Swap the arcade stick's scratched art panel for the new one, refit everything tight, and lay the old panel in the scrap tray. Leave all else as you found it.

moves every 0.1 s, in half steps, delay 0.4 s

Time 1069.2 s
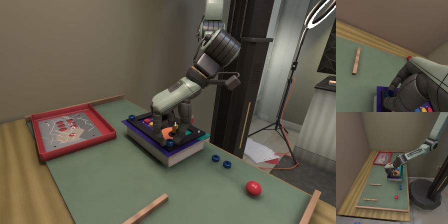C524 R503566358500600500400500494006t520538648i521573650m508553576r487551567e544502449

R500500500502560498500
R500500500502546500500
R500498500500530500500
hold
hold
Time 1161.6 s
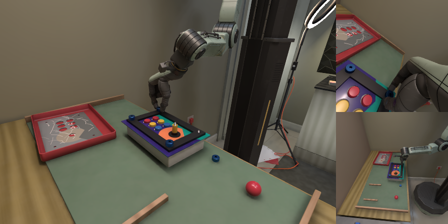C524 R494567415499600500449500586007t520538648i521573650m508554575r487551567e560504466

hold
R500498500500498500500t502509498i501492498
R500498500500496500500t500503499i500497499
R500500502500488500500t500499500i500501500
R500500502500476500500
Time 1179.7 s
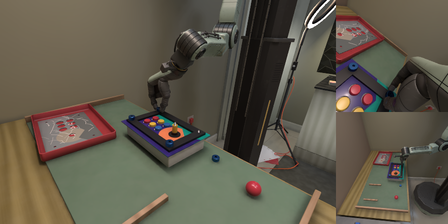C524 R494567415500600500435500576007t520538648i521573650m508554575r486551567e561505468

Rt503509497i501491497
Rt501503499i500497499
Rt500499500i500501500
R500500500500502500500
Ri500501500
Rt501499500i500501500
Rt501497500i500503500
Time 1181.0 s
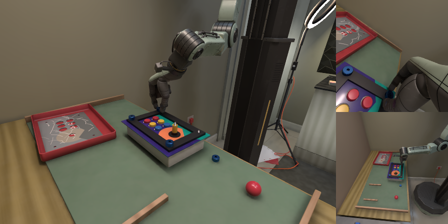C524 R494567415500600500442500581018t520530649i520582650m508553578r486551570e560504466

Rm500500503r500499503
Rm500500502
R500498500
R500494500
R500480500
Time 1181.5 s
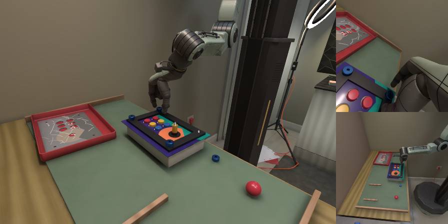C524 R494567415500600500442500581029t519523649i520589650m508552589r487548579e560504466

R502466500500496498500
R506462494500490498500
R513466485500480500500
R531470465500464500500
R546474444500448500500
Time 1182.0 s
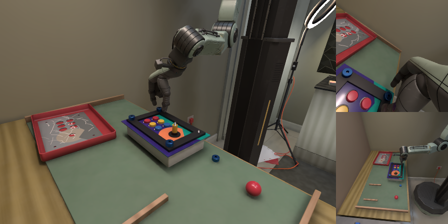C524 R494561415500600500440500580029t519523649i520589650m508552590r487548580e560504467

R555484430500434500500
R561494426500426500500
R561498426500420500500
R559500428498418500500
R559502428498416498500
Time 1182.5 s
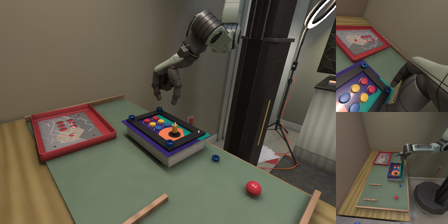C524 R506555401500600500410500544029t519523649i520589650m508552590r487548580e567506470

R559502428498414498500
R559502430498416498500
R557504430496418498500
R555518432496420498500
R550534440498426498500
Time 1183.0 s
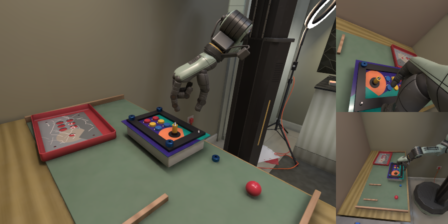C524 R521555383500600502404500474029t519523649i520589650m508552590r487548580e573508477

R536550453498434498500
R525560467496444498500
R513562481496456498500
R506556492498466498500
R502544498498476498500
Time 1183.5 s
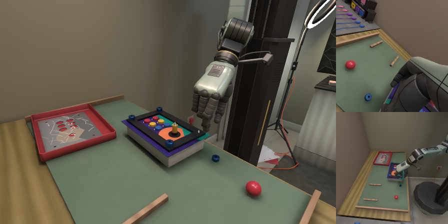C524 R535562366499600502446501416029t519523649i520589650m508552590r487548580e572508476

R500530500498486498500
R498514500498494498500
hold
hold
hold
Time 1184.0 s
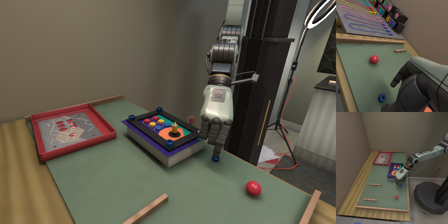C524 R538575363499600500474500404029t519523649i520589650m508552590r487548580e570507474

R502512500t500503500i500497500
R504524500t500505500i500496500
R502528498i500496500
R502524498t500504500i500496500
R502520500t500504500i500496500
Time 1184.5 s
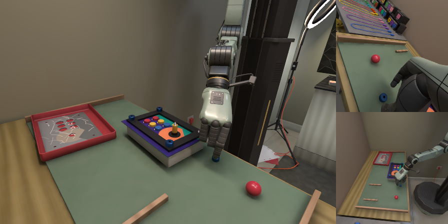C524 R538576363500600500474500403028t519524649i520589650m508552590r487548580e570507474

R500514500i500496500
Rt500504500i500496500
Rt500504500i501496500
R500500502t500504500i501496500
Rt500504500i501496500
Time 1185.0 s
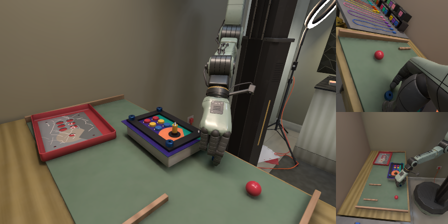C524 R538583363500600500474500403018t520530649i520583650m508552590r487548580e570507473

Rt500504500i500496500
Rt500504500i500496500
Rt500504500i500496500
Rt499504500i500496500
Rt500502499i500498499m500500499
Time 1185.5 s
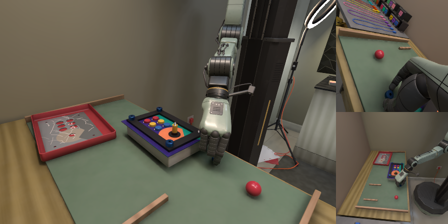C524 R538583363500600500474500403009t520536649i521576650m508552590r487548580e570507473

Rt501506498i501494498m500500497r500500497
Rt501509497i501491497m500499496r500500496
Rm500500496
Rt501509498m500500496r500500497
Rm500500496r500500497
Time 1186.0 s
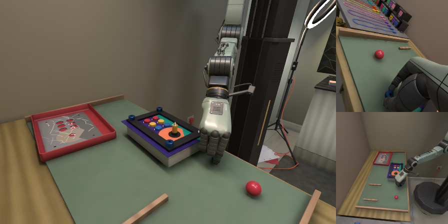C524 R538583363500600500474500403007t520538648i521574650m508552588r487549578e570507473

Rm500500496r500500497
Rm500500496r500501497
Rm500500496r500501497
hold
Rm500500497r500501497
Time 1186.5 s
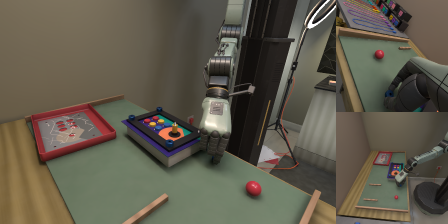C524 R538583363500600500474500403006t520539648i521574650m508552582r487549573e570507473

R500496500500498500500
R500482500500488500500m500501498r500501498
R500468500500478500500
R500460500500466500500m500502499r500501499
R498458502502454500500
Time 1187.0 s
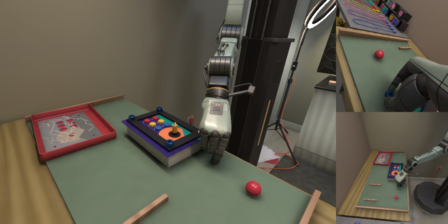C524 R538582363500600500475500403006t520539648i521574650m509552577r487550569e570507473

R498458502502450500500
R494456504500444498500
R492458508500438498500
R490458510502434498500
R485462517502430498500
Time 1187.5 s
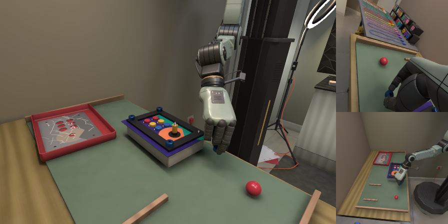C524 R538571364499600500515500401007t520539648i521574650m509554576r487551568e566506471

R477466525502426498500
R469478533502422500500
R465492539502420500500
R466500541502428498500
R471504533502448498500
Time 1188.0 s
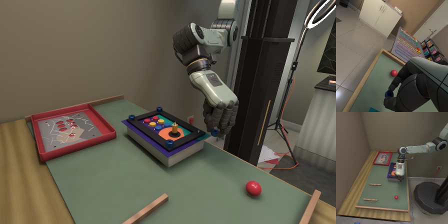C524 R534561368499600499573500432007t520539648i521574650m509554576r487551568e555501460

R483508521502468500500
R492508510504482500500
R498508504504490500500
R498510502502492500500
R500510502500492500500
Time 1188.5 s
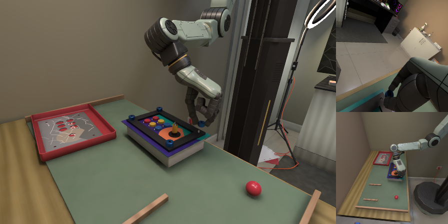C524 R526562377500600499597500476007t520539648i521574650m509554576r487551568e545492449

R500504500
hold
hold
hold
R500504500500496500500
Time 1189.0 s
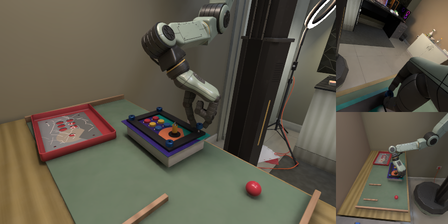C524 R526564377500600500598500483007t520539648i521574650m509554576r487551568e543490447

R500508500500492500500
R500508500500494500500
R500508500500496500500
hold
R500502500
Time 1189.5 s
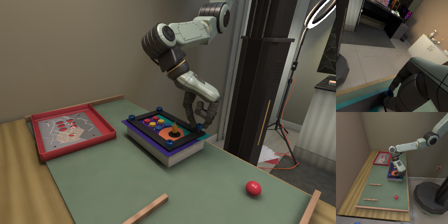C524 R526565377500600500599500486007t520539648i521574650m509554576r487551568e543489445

R500502500
hold
hold
R500500502500504500500
R500500502500512500500
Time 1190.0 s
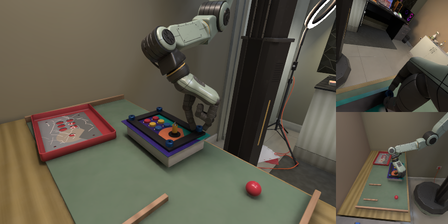C524 R526566377500600500599500487007t520539648i521574650m509554576r487551568e542488444

R500498500500522500500
R500500500500530500500
R500500502500540500500
R500498502500550500500
R500500500500558502500
R500500500498564502500
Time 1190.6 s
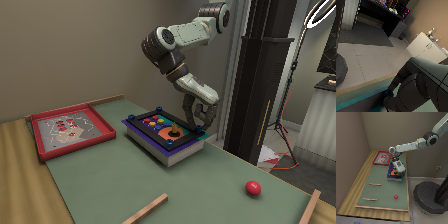C524 R526566377500600500597500475007t519539648i521574650m509554576r487551568e544492449

R500500502498566500500
R500500502498566500500
R500500500500566500500
R500500502500566500500
R500500502500564502500
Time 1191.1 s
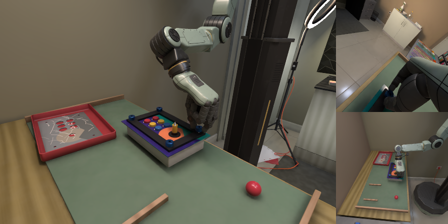C524 R526566377500600500566500425007t519539648i521574650m509554576r487551568e554502465

R500500502500562502500
R500500500498560502500
R500500500498558502500
R500500500500554500500
R500500500500554500500
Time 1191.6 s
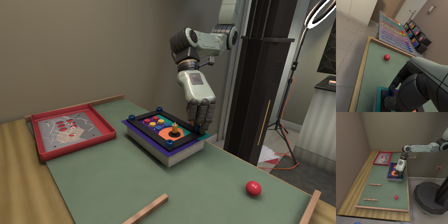C524 R526566377501600501509501400007t519539648i521575650m509554576r487551568e566508478

R500500500500554502500
R500500500500552502500
R500500500500550500500
R500500500500552500500
R500500500500554500500
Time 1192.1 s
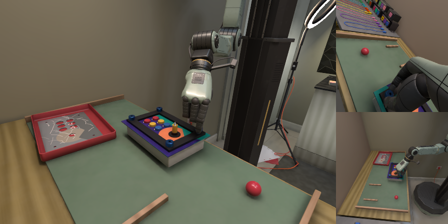C524 R526566377500600500461500408007t520539648i521575650m509554576r487551568e572509484

R500500500502556500500
R500500500502558500500
R500500500500560500500
R500500500500564500500
R500500500502566500500
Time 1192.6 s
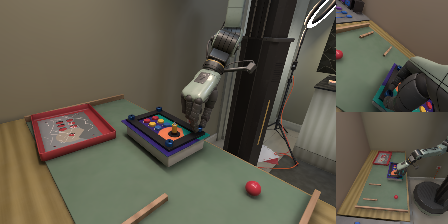C524 R526566377500600500421500438007t520539648i521575650m509554576r487551568e574509481

R500500500502566500500
R500500500502566500500
R500500500500566500500
R500500500500566500500
R500498500502564500500
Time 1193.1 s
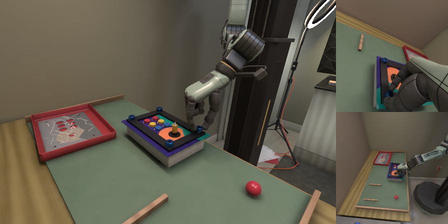C524 R526566377500600500400500501007t520539649i521574650m509554576r487551568e573505466

R500500500502564498500
R498500500500566498500
R498498500500558500500
R500498500502546500500
R500498500502530498500t503509498
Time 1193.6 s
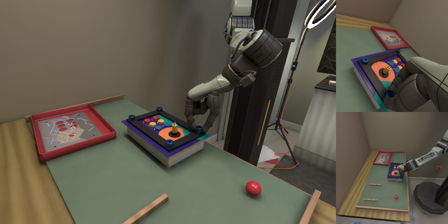C524 R527566377500600499420500560007t520539648i521574650m509554576r487551568e569497446

hold
hold
hold
Rt501504499i501496499
R498500500500498500500t499500500i500501500
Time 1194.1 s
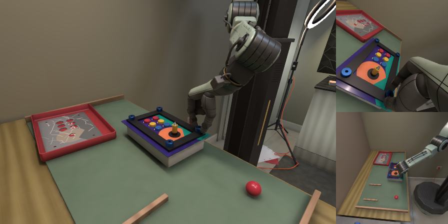C524 R526566377500600500447500585007t520539649i521574650m509554576r487551568e565488435

R498500500500496500500t499499500
R500500502500490500500
R500500502500480500500t501499500i500501500
R500500502500470500500t500499500i499502500
R500500500498450500500t500495500i499505500m500500501r500499501
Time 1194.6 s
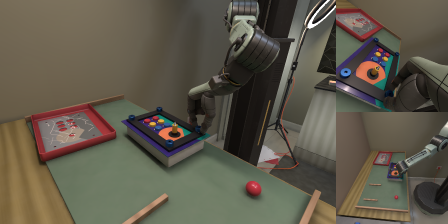C524 R526566377500600500446500584009t520537649i521575650m509554576r487551568e565489435

R500500500498432500500t499494499m500498505r500498506
R500500502500420502500m500496507r500497508
R500500502500416502500t500498500m500497507r500498508
R500500500498416500500m500498505r500499506
R500500500498420500500m499500503r500500504
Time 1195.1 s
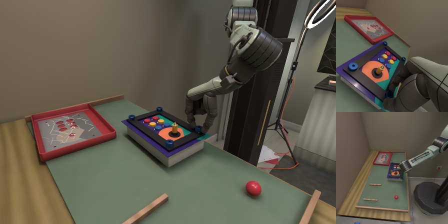C524 R526566377501600500422501562014t520534649i520579650m509554576r487551568e569497447

R500500500498424500500t500501500m499500503
R500500500498428500500
R500500500498436500500m500501502r500500501
R500500500498440500500m500501502
R500500500498442500500
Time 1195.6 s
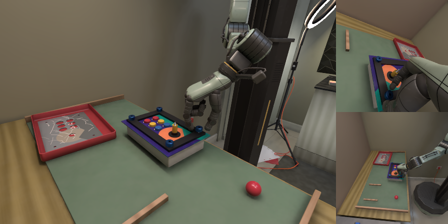C524 R526566377500600501401500489016t519531649i520581650m508550585r487548579e573507471

R500502500498444498500m500501502
R500502500498448498500
R500500500498450500500m500501502
R500500500498450500500
R500500500498450498500
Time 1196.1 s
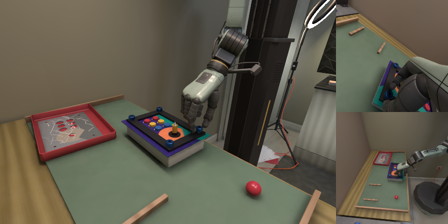C524 R526566377500600501429501430016t519531649i520581650m508551588r487548580e573509482

R500500500500448498500
R500500500500448500500
R498500500500450500500
R498500500500446500500
R500500500500442500500
